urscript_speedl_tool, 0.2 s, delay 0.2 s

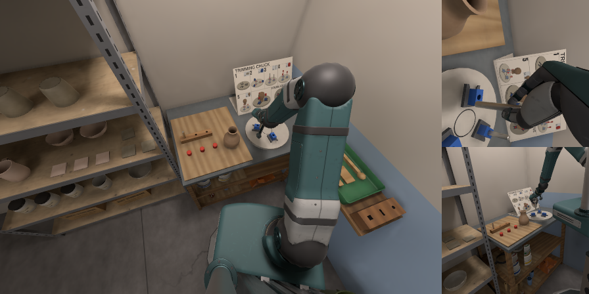R 228 694 608, 47 82 33, -57 0 82, 1, tips 16 35 124, 16 57 125, 7 45 62. Camera 869, 0 85 53, 100 0 0

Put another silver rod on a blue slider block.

speedl(in_tool([-0.049, -0.101, 0.114, 0.17, 0.00, 0.22]), a=5)
rq_move(255)
set_thumb([0.000, 0.000, 0.000])
set_index([0.000, 0.000, 0.000])
set_middle([0.000, 0.000, 0.000])
